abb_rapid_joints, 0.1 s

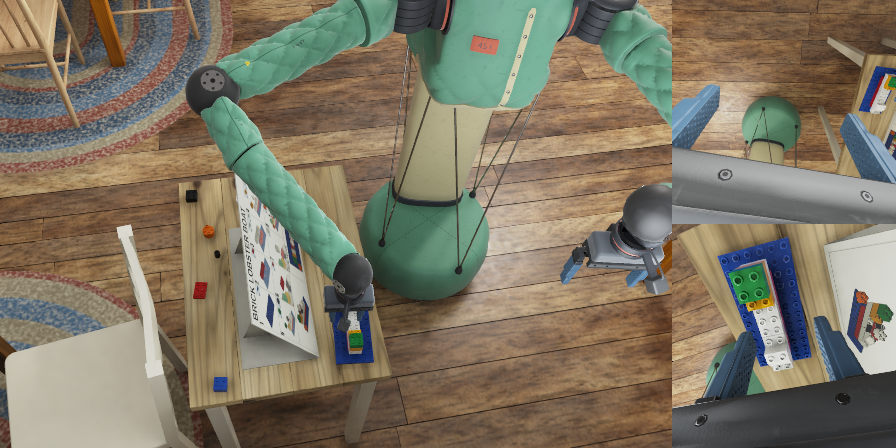R joints 87 57 -106 103 -97 72 42, 755 -358 134, 0 0 -100, 10 -100 0, 53. L joints 87 26 -63 89 86 -116 61, 837 77 524, 0 0 -100, 0 -100 0, 110. Torso joints 746. Base. Camera 1369 -426 1467, -55 2 -84, -3 100 5
T_ROB_R: MoveAbsJ [87.1,57.2,-106.3,103.1,-96.8,71.7,41.6], vmax, fine, tool0;
T_ROB_R: g_MoveTo 53.4;
T_ROB_L: MoveAbsJ [86.9,26.5,-62.6,88.9,85.8,-115.7,60.8], vmax, fine, tool0;
T_ROB_L: g_MoveTo 110.0;
Set_torso [745.8];
Set_base [0.0,0.0,0.0];

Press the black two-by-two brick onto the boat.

T_ROB_R: MoveAbsJ [88.2,63.9,-107.6,110.2,-98.1,72.1,42.1], vmax, fine, tool0;
T_ROB_L: MoveAbsJ [86.9,26.5,-62.6,88.9,85.8,-115.7,60.7], vmax, fine, tool0;
Set_base [0.1,0.1,0.1];
